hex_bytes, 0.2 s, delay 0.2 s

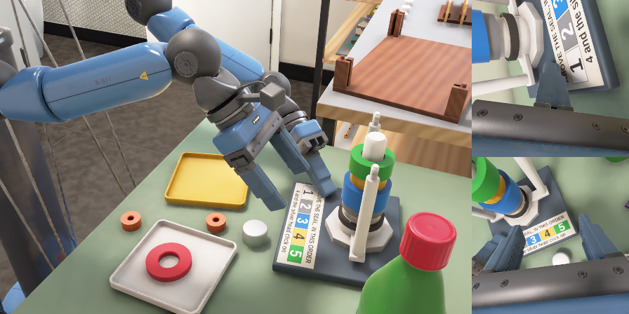R 70 422 526, 58 78 -23, -48 10 -87, 75. L 163 543 658, 43 54 -72, -28 84 47, 0. Base. Camera 1418, -1 58 81, 100 1 0

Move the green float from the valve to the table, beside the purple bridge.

9236A38988779356D7351800800800800800800FFE800800800
